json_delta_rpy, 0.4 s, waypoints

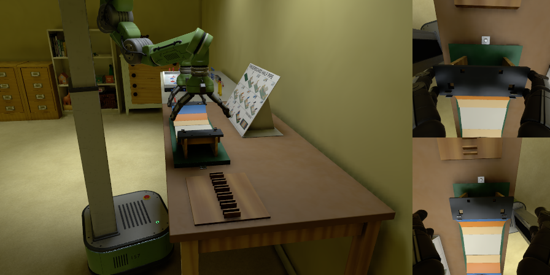R 240 -500 939, 0 -2 -100, -97 25 0, 126, tips 19 -96 131, 18 96 132, -18 96 133, -18 -96 132. L 331 -115 883, 0 -1 -100, 97 -25 0, 126, tips 19 86 139, 18 -86 139, -18 -86 139, -18 86 139. Base. Camera -133 -1400 1259, 37 85 -37, 92 -40 0

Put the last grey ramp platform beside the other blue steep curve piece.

{"right": {"position": {"x": -0.2, "y": 0.7, "z": 0.6}, "rotation": {"roll": -0.2, "pitch": 0.4, "yaw": 0.0}, "thumb": {"thumb_x": 0.0, "thumb_y": 1.0, "thumb_z": 0.4}, "index": {"index_x": 0.0, "index_y": 0.0, "index_z": 0.2}, "middle": {"middle_x": 0.0, "middle_y": -0.2, "middle_z": 0.1}, "ring": {"ring_x": 0.0, "ring_y": 0.9, "ring_z": 0.8}}, "left": {"position": {"x": 10.5, "y": -2.5, "z": -3.2}, "rotation": {"roll": 0.4, "pitch": 0.1, "yaw": 0.1}, "thumb": {"thumb_x": 0.0, "thumb_y": -8.9, "thumb_z": 3.9}, "index": {"index_x": 0.0, "index_y": 12.3, "index_z": 5.6}, "middle": {"middle_x": 0.0, "middle_y": 12.9, "middle_z": 5.8}, "ring": {"ring_x": 0.0, "ring_y": -13.1, "ring_z": 6.3}}, "base": {"forward": 0.0, "left": -0.4, "turn_left": 0.0}}
